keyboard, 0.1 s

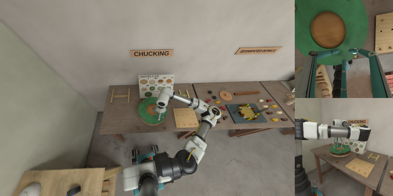R 103 875 347, 0 100 0, 80 0 -61, 38, tips 0 -25 199, 22 13 200, -22 13 200. Base. Head -10 58. Camera 1006, 0 85 53, 100 0 0

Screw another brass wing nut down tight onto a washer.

> d8 f1 s10 q7 x1
